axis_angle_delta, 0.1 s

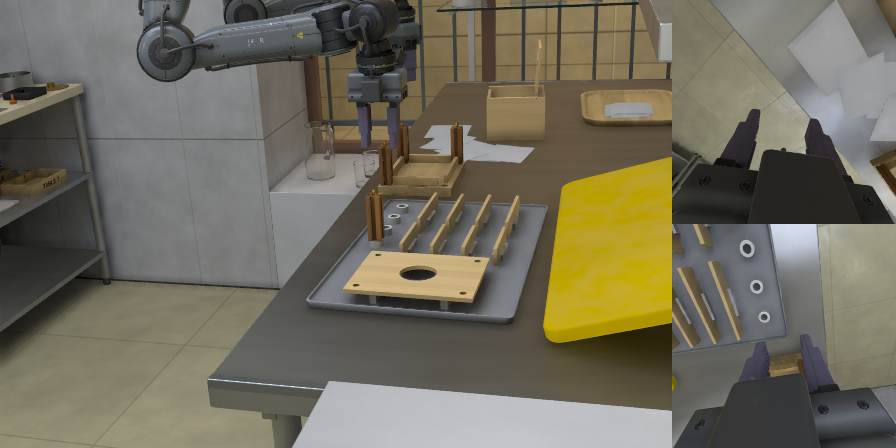R 342 -296 137, 0 1 -100, -95 32 0, 39. L 436 289 142, 0 0 -100, 38 -92 0, 56. Base. Camera 264 -1773 523, -1 94 -34, 100 -2 -7

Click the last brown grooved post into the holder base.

right position: -0.7 -5.3 0.0; rotation: -0.99 0.12 -0.04 0.3
left position: 0.0 0.0 0.0
base: 0.0 0.0 0.0
